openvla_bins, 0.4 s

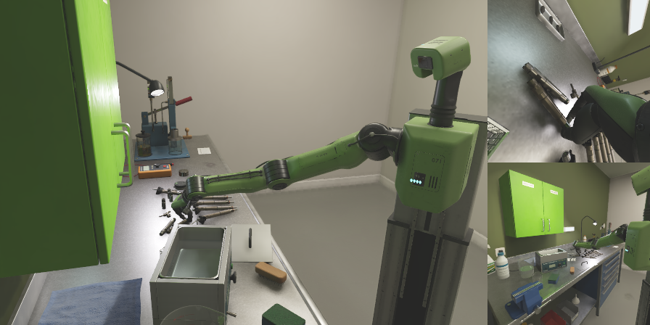R -221 220 1451, 21 73 66, -86 -18 47, 3, tips 14 35 124, 16 59 126, 7 45 65, -10 42 57. Camera 701, 1 -94 -33

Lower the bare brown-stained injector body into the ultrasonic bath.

131 129 126 129 133 133 0 128 128 128 128 128 128 128 128 128 128 128 128
